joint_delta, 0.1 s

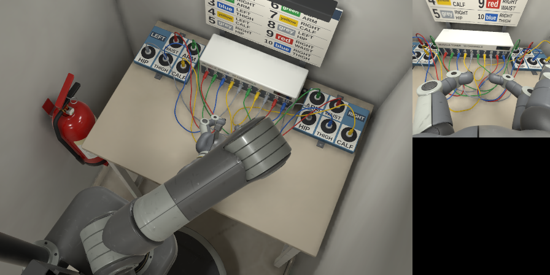R joints 35 56 21 146 10 -89 91, 550 -17 166, 88 9 -46, 10 -100 0, 30, tips 0 -28 158, 30 125 157, 0 25 160, -30 125 157. Torso joints 945. Base. Camera 61 -271 1470, 29 21 -93, 52 -85 -3

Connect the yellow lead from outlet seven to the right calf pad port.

done
